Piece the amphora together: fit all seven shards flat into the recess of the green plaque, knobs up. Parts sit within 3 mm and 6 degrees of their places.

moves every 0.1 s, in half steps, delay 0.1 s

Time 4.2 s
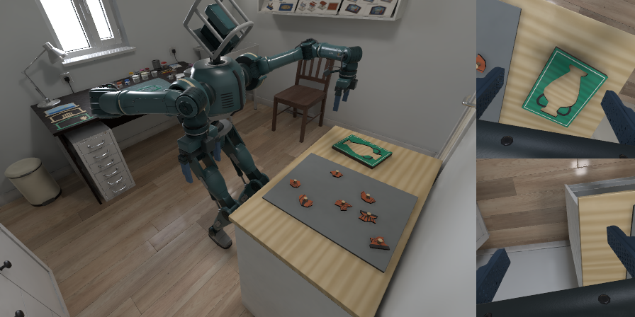C538 R469613384500600500562500579110e400568412 L612623500500600501562500579110e588577570

hold
B500500498
B501499492
B503499483
B504499474
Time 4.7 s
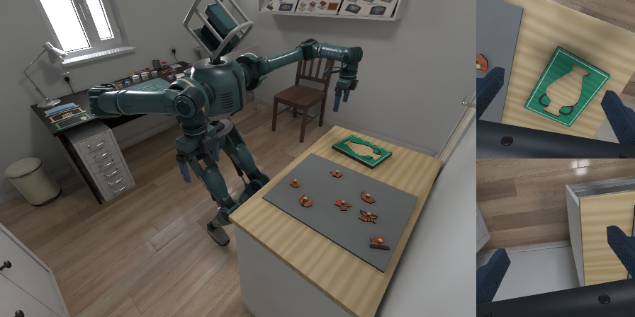C538 R467613384500600499563500578110e399568413 L612623497500600500563500578110e588577568

B505498465
B507497457
B508497450
B508496444
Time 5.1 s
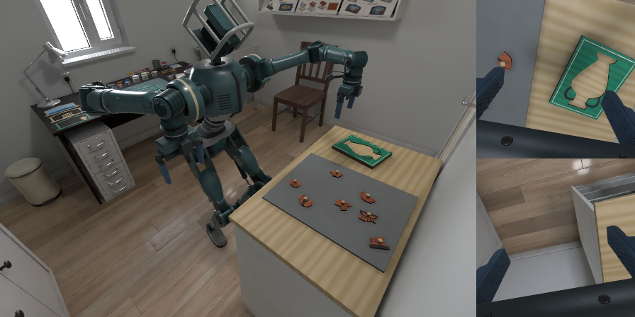C538 R453613383500600499571500570110e390568418 L609623479500600500571500570110e593577554

B509496438
B510495432
B511495428
B512495424
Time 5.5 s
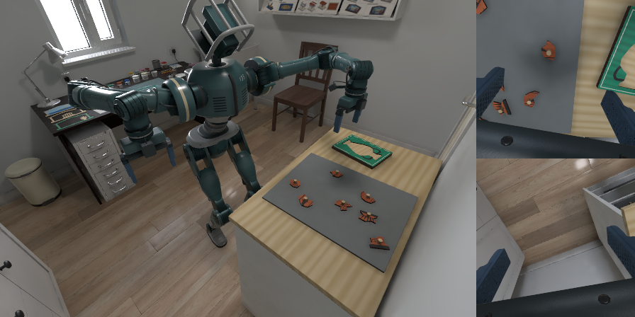C538 R428613384500600499583500555110e373568431 L600623448500600501583500555110e599577526

B512495421
B512494418
B512494417
B512494417
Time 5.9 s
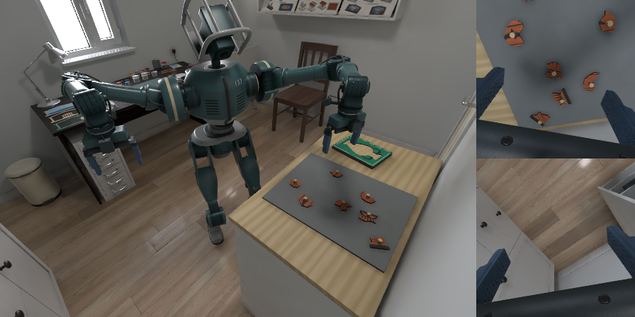C538 R398613393500600499594500534110e356568450 L581623414500600501594500534110e598577490

B512494418
B512494420
B512495423
B511495426
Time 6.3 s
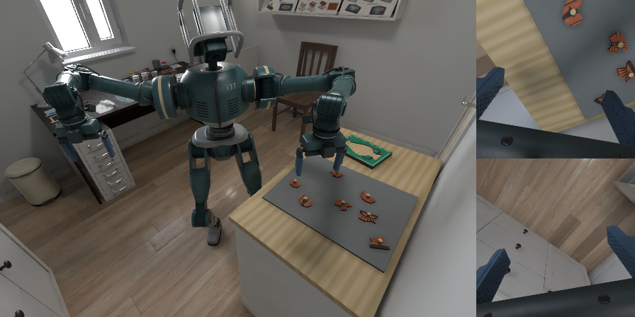C538 R371613408500600499600500510110e344568475 L553623384500600501600500510110e588577454

B510495430
B509496435
B509497441
B508497448
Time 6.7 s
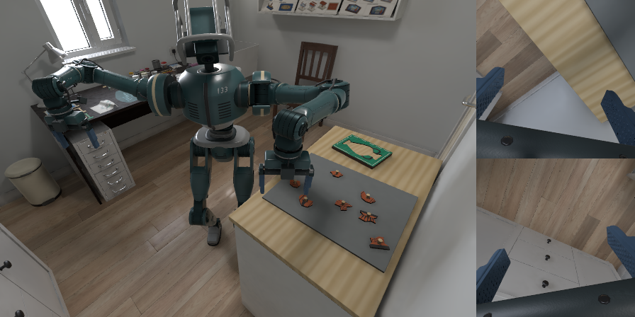C538 R351613426500600499599500489110e339568498 L524623365500600501599500489110e573577426

B507497455
B506497463
B505498471
B503499479
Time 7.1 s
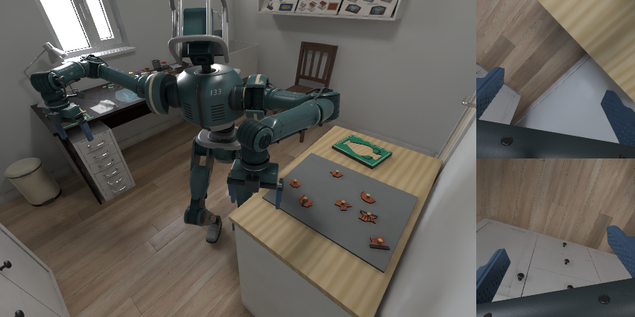C538 R341613439500600499597500476110e338568513 L505623357501600501597500476110e560577409

B501499487
hold
hold
hold
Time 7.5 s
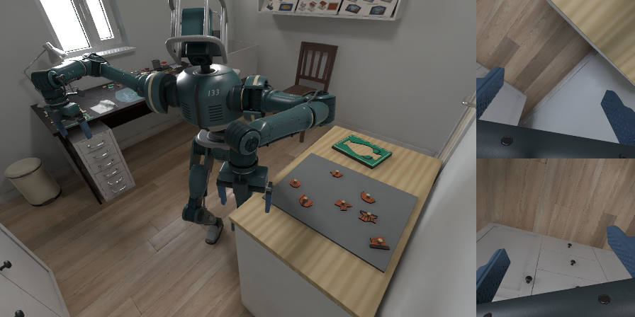C538 R339613443500600499596500473110e338568518 L500623355501600500596500473110e555577404

hold
hold
L512504501500496500460
L527512501500492500460
